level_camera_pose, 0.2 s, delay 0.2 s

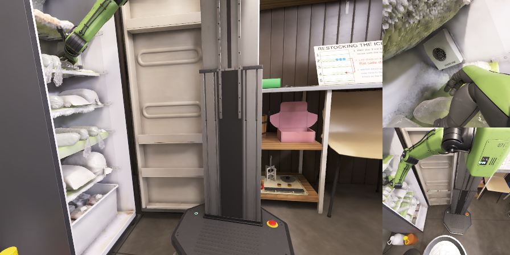R -665 -168 1052, -92 39 9, 6 -8 100, 59, tips 15 10 124, 21 84 125, 4 84 125, -13 84 122. Base. Camera 882, -1 19 98, 100 5 0
R334458513408539509506492600059t500500500i500500500m500500500r500500500 B500500500

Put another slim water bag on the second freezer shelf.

R342455512406534507504489599059
